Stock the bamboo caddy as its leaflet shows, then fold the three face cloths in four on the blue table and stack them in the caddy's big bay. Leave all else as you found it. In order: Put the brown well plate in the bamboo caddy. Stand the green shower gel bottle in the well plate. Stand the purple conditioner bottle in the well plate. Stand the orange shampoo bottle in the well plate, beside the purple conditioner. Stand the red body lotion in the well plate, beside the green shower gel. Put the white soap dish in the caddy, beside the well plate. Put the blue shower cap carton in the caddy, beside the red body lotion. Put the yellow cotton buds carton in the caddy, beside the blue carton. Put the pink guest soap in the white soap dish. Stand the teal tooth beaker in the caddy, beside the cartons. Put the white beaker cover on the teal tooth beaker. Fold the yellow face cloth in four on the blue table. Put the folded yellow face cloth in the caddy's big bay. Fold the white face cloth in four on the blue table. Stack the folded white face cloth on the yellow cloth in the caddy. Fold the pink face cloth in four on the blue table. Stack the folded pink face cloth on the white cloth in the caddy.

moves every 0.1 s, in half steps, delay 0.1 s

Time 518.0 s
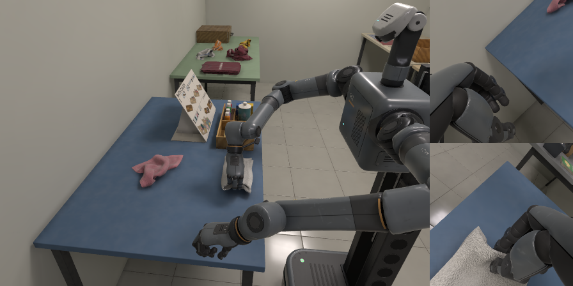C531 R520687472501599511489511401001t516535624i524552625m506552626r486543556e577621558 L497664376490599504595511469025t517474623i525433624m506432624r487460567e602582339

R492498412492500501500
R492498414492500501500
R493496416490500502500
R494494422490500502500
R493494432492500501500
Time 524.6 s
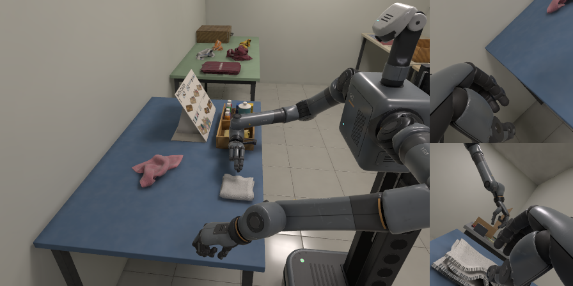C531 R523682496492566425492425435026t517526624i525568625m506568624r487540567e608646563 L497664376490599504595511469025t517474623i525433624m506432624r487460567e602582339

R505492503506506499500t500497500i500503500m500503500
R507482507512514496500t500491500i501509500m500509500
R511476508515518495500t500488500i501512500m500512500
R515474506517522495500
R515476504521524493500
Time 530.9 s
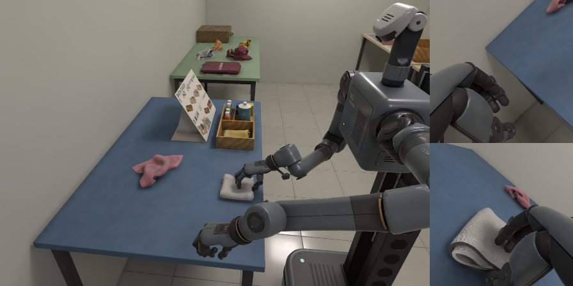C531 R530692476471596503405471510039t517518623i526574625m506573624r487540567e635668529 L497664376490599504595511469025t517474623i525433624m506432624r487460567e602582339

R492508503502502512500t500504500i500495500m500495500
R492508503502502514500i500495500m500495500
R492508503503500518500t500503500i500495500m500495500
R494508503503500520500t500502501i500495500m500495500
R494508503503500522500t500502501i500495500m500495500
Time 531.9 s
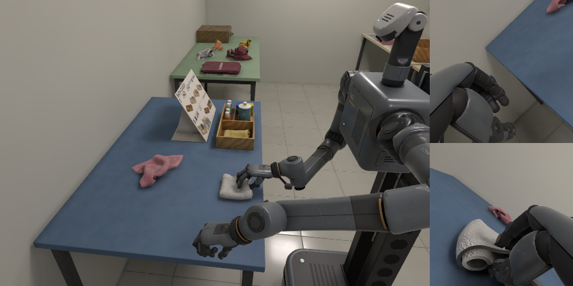C531 R527692476444583506418444509014t517530623i525560626m506561626r487540567e639667533 L497664376490599504595511469025t517474623i525433624m506432624r487460567e602582339

Ri499492499m500492499
Rt500501500i500495499m500497499
Rt501512498i499493497m500494496r500500499
R500508502t502522494i499488495m500489494r500500497
Rt503528489i499484493m500485492
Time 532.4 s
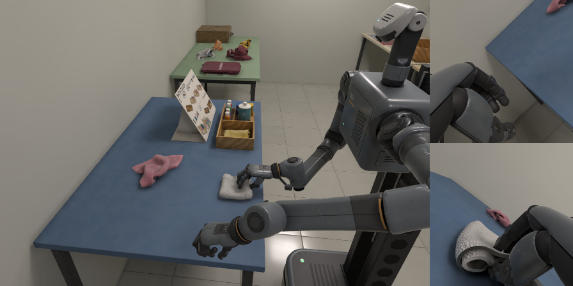C531 R527692476443582506419442509011t517530623i524557626m506558626r487540567e639667534 L497664376490599504595511469025t517474623i525433624m506432624r487460567e602582339

Rt503527490r500500497
Ri499483493r500500497
Rr500500497
R496498503500500498500t503526490m500485493r500500497
R494490501499500496500r500500497
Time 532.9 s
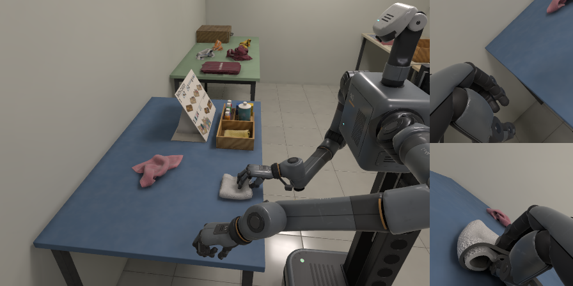C531 R527692476443582506419442509007t517533623i524557626m506556625r487540562e639667534 L497664376490599504595511469025t517474623i525433624m506432624r487460567e602582339

R492478501499500494500t503527489i499482493e489500498
R490464502501500492500r500501498e485502496
R488458502501500492500m500485492r500501498
R486456502498500490500t503528489
R484454503498500490500i499482493r500501499
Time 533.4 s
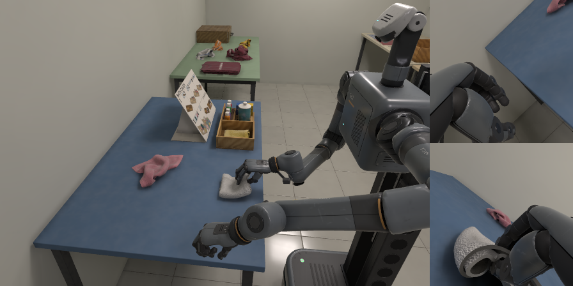C531 R525685477449586506415448509007t517532623i524556626m506555625r487541558e635668532 L497664376490599504595511469025t517474623i525433624m506432624r487460567e602582339

R483454505498500490500
R481458507498500488500r500501499
R481460509500500488500
R487470506501500492500i499482493m500486493
Rt503530489
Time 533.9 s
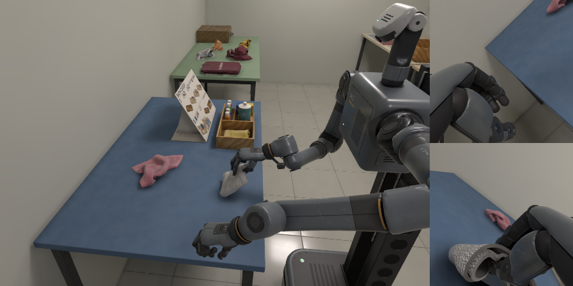C531 R520674479457590505410457510006t517532624i524555626m506554625r486543556e629668528 L497664376490599504595511469025t517474623i525433624m506432624r487460567e602582339

Rt503530488m500486493
Rt503531488
Ri498482492m500485492
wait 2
R497488507
R491472518500500498500
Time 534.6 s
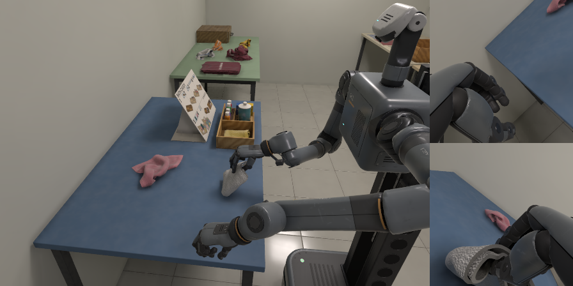C531 R520672479458591505410458510006t517531624i524554626m506553625r486543556e628668528 L497664376490599504595511469025t517474623i525433624m506432624r487460567e602582339

R486460527499498496500e475494510
R483454533499498496500
R485452543499500496500
R486450553499500494500
R490452564499500494500t503532487
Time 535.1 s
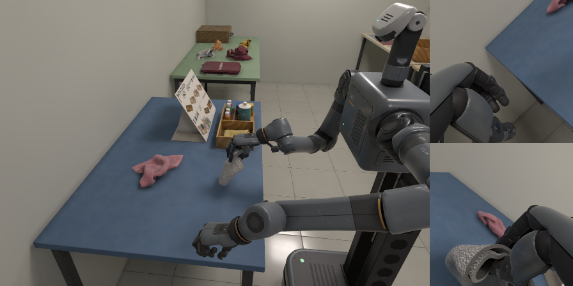C531 R516662487461592504409461510006t517531624i524554626m506553625r486543556e622667530 L497664376490599504595511469025t517474623i525433624m506432624r487460567e602582339

R496462576
R499468581502500498500
R501472585e504490540
R503478585500500498500e509490543
R503482585e514490538
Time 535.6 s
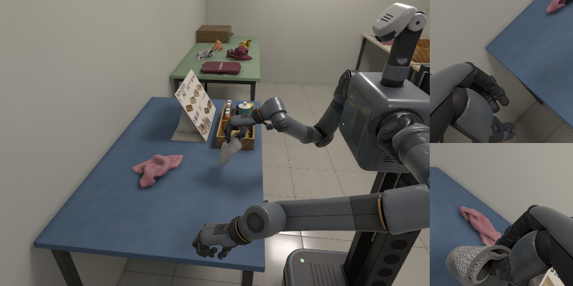C531 R514651509464593504407464510006t517531624i524554626m506553625r486543556e622664540 L497664376490599504595511469025t517474623i525433624m506432624r487460567e602582339

R504486586500500498500
R506490586502500498500
R508496586
R508498586
R508500586
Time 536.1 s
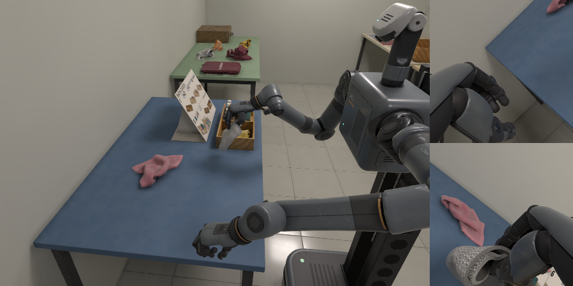C531 R516649530466594504407466510006t517531624i524554626m506552625r486543556e626662547 L497664376490599504595511469025t517474623i525433624m506432624r487460567e602582339

R508502588
R508502588
R508500586
R507502584
R509502580
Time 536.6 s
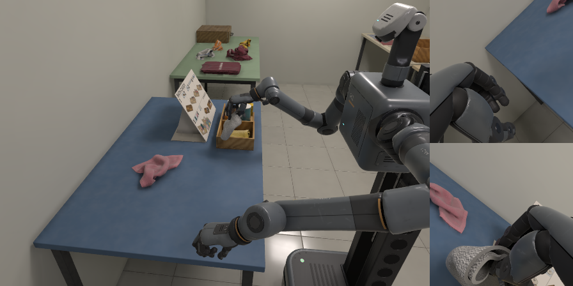C531 R518649554466594504407466510006t517531624i524554626m506552625r486543556e633659554 L497664376490599504595511469025t517474623i525433624m506432624r487460567e602582339

R507508570
R506516560
R506522550
R505522542
R503520534
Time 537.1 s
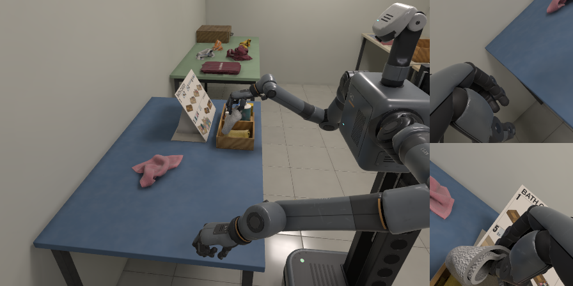C531 R519652572466594504407466510006t517531624i524554626m506552625r486543556e637657559 L497664376490599504595511469025t517474623i525433624m506432624r487460567e602582339

R504516526
R503510516
hold
hold
hold
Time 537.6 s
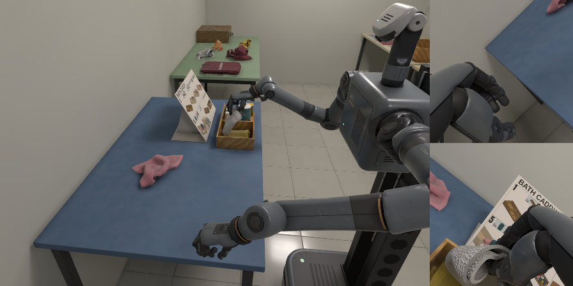C531 R520656578466594504407466510006t517531624i524554626m506552625r486543556e639656559 L497664376490599504595511469025t517474623i525433624m506432624r487460567e602582339

hold
R492506501501500504500
R482512503501500508500
R480520503502500512500
R484524503501500516500
R494530501500500514500
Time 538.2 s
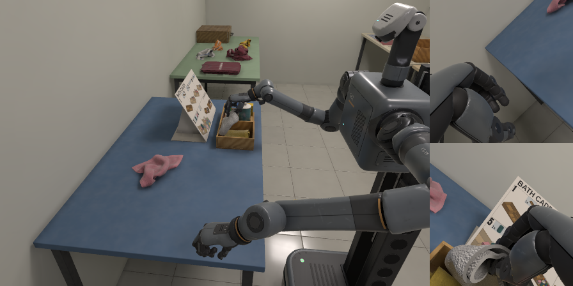C531 R517659579460591505409459510006t517531624i524554626m506553625r486543556e639657557 L497664376490599504595511469025t517474623i525433624m506432624r487460567e602582339

R504532501502500512500
R510532500501500508500
R514530498501500506500
R518528497
R522524498
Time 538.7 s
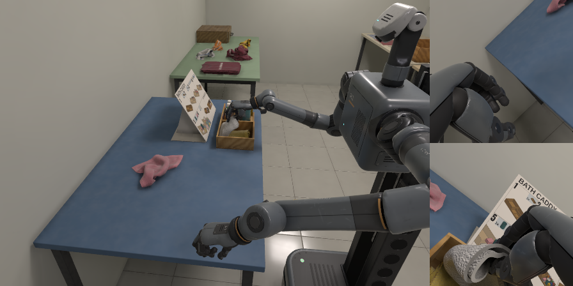C531 R518667579452588505413452510006t517531624i524554626m506553625r486543556e644660552 L497664376490599504595511469025t517474623i525433624m506432624r487460567e602582339

R526518498
R528516498
R526512498
R520506497
R512504498
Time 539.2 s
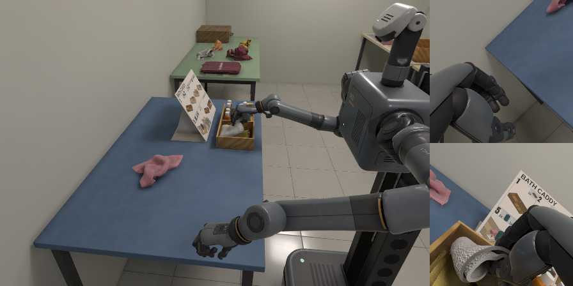C531 R525672578452588505413452510006t517531624i524554626m506553625r486543556e652660549 L497664376490599504595511469025t517474623i525433624m506432624r487460567e602582339

hold
hold
hold
hold
R494486501500496502500
R488474502500494502500
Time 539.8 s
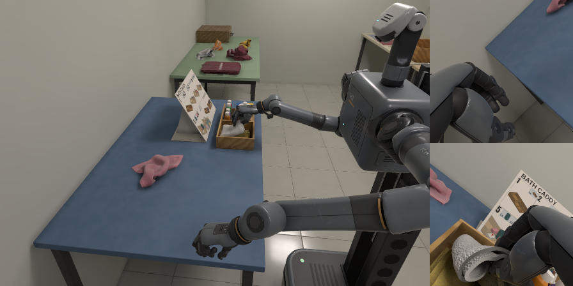C531 R526672578452588505413452510006t517531624i524554626m506553625r486543556e653660548 L497664376490599504595511469025t517474623i525433624m506432624r487460567e602582339

R480466503500492500500
R474466502500490500500
R470470503500488500500
R466476503500486500500
R462482504500486500500
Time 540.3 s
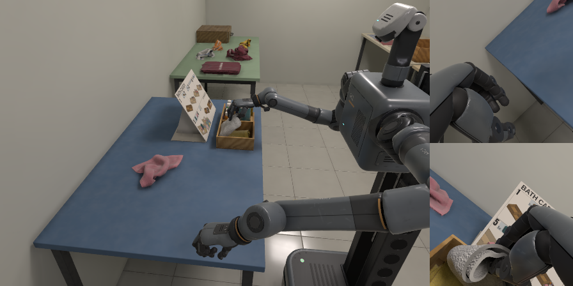C531 R519664579452588501412452502006t518531624i524554626m506553625r486543556e648656557 L497664376490599504595511469025t517474623i525433624m506432624r487460567e602582339

R462488502500486498500
R470498501500486498500
R480510501500488500500
R490518502
R498520500500498500500
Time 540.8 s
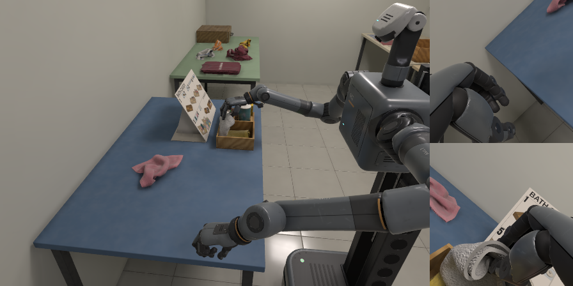C531 R511664579453588495412453491006t519531624i524554626m506552625r486543556e640651566 L497664376490599504595511469025t517474623i525433624m506432624r487460567e602582339

R500514500
hold
hold
R502500500
hold
R508500501
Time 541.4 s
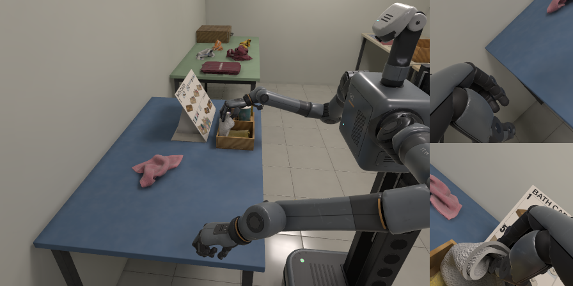C531 R511666579453588495412453491006t519531624i524554626m506552625r486543556e640651565 L497664376490599504595511469025t517474623i525433624m506432624r487460567e602582339

R520500499500504500500
R530502497500506500500
R536506494500506500500
R538510496500508500500
R538512496500510498500
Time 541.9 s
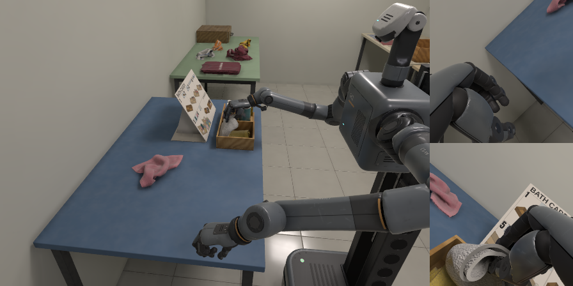C531 R517666579453588497412453494006t518531624i524554626m506553625r486543556e646653563 L497664376490599504595511469025t517474623i525433624m506432624r487460567e602582339

R536516496501510496500
R534520497501510496500
R530524497499510494500
R528526498499508494500
R524528498501508492500
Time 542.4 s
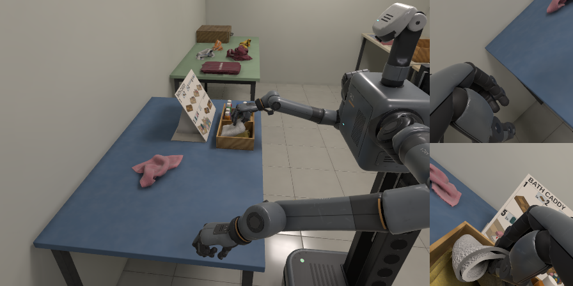C531 R527672578457590501410457504006t518531624i524554626m506553625r486543556e655656555 L497664376490599504595511469025t517474623i525433624m506432624r487460567e602582339

R518528497501506492500
R514526498499506492500
R510522498499504494500
R506514499
hold
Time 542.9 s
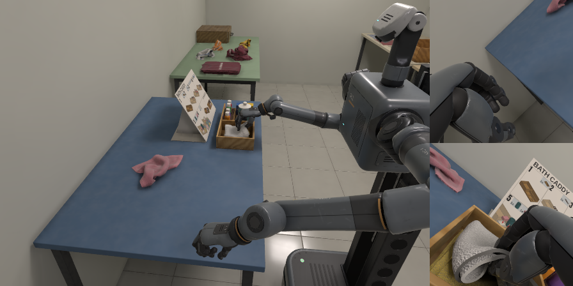C531 R532679577462593503408462508006t517531624i524554626m506552625r486543556e657657551 L497664376490599504595511469025t517474623i525433624m506432624r487460567e602582339

hold
hold
R500498500500500498500t503531488i499482493
R500498500499500496500t501521493i499491497m500495496r500499503
R498496500499500494500t500504498i501506500m500508499r500497506
R498496500499500494500t499494499i501515499m500514499r500499506
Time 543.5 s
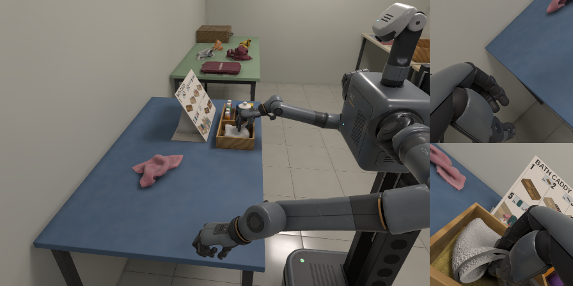C531 R532679577464593503407464508006t517531624i524554626m506553625r486542557e657657552 L497664376490599504595511469025t517474623i525433624m506432624r487460567e602582339

Rt499492499i501515498m500515500r500499506
R500498500499500496500t499491500i501513498m500513500r500500505e493504497
Rt500496500i500505499m500505500e493504497
Rt500499500i500500501r500500502
Rt500501500i500498501m500498500
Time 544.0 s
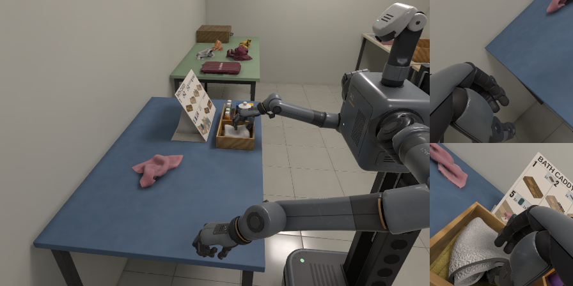C531 R532678577467595502406467509033t516523623i526572624m506572624r487540566e655658552 L497664376490599504595511469025t517474623i525433624m506432624r487460567e602582339

hold
R502498500
R508494499501500496500
R516488497501500494500
R520482499499500492500
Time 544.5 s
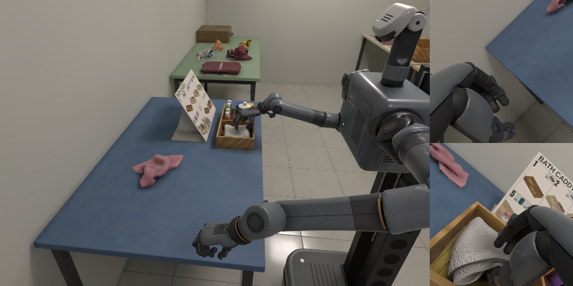C531 R533678577469595503405469508030t516523623i526570625m506570624r487540567e655657553 L497664376490599504595511469025t517474623i525433624m506432624r487460567e602582339

R522480498498500488500
R522476497500500486500
R522474497500500486500
R515472495497500484500
R509468494497500484500
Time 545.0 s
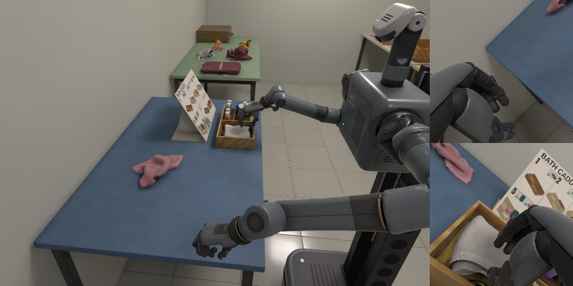C531 R539672576480598502402480509030t516524623i526570625m506570624r487540567e657654557 L497664376490599504595511469025t517474623i525433624m506432624r487460567e602582339

R503468495497500484500
R499466496499500484500
R497466494500500486500
R497468494498500486500
R497480496
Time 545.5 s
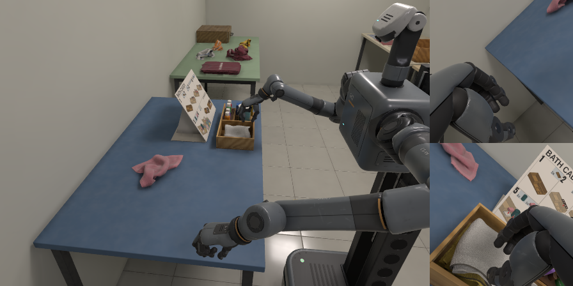C531 R540663575494600501401494509030t516524623i526570625m506570624r487540567e650650564 L497664376490599504595511469025t517474623i525433624m506432624r487460567e602582339

R500494500
hold
hold
R487498484500502500500t500497500i500503500m500503500 L493500509500502500500t500503500i500496500m500497500
R475496468500506498500 L487500518500504498500t500504500m500496500
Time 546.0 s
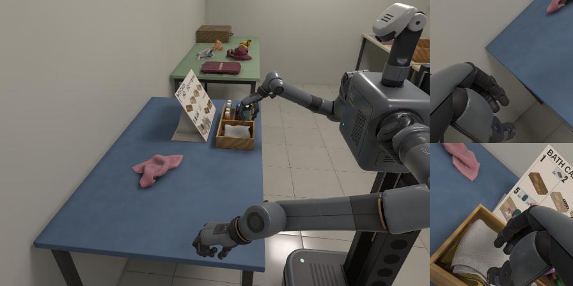C531 R539661573496600500401496510031t516523623i526570625m506570624r487540567e647649566 L497664377490599504594511469026t517475623i525432624m506432624r487460567e601582339

R466496453500508498500 L479500524498504498500
R461496444500510498500 L476500528498504498500
R457496434500512498500 L477498532500504498500
R454496428500512498500 L475498536500504498500
R453498424499512496500 L472498539497506496500e463516512
